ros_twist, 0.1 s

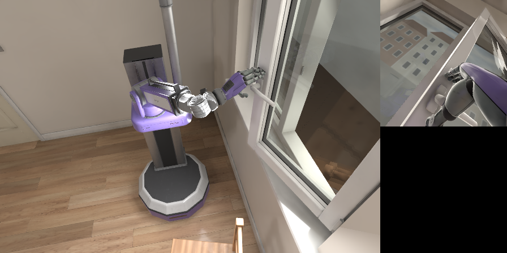R 373 444 1384, -22 88 -42, -10 41 91, 93, tips 15 -10 122, 21 103 119, 3 104 123, -13 105 119, -28 102 98. Camera 1080 145 1944, -69 4 -72, 15 98 -9

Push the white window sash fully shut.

twist: {linear: {x: -0.065, y: 0.183, z: -0.003}, angular: {x: 0.11, y: 0.03, z: -0.04}}
gripper: {position: 0.093}
thumb: {thumb_x: 0.000, thumb_y: 0.000, thumb_z: 0.000}
index: {index_x: 0.000, index_y: 0.000, index_z: 0.000}
middle: {middle_x: 0.000, middle_y: 0.000, middle_z: 0.000}
ring: {ring_x: 0.000, ring_y: 0.000, ring_z: 0.000}
little: {little_x: 0.000, little_y: 0.000, little_z: 0.000}
